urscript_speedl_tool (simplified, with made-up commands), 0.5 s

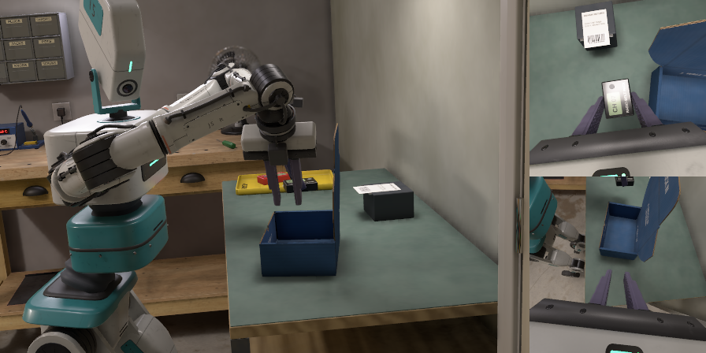R 21 338 1271, 7 86 50, 99 0 -14, 29. L 58 426 1742, 34 94 5, 12 1 -99, 62. Base. Camera 548, -2 23 97, 100 7 0

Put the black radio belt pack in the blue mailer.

right: speedl(in_tool([0.000, 0.000, 0.000, 0.00, 0.00, 0.00]), a=5)
right: rq_move(197)
left: speedl(in_tool([-0.058, 0.265, -0.006, -0.16, -0.01, 0.43]), a=5)
left: rq_move(138)
set_base([0.000, 0.000, 0.000])
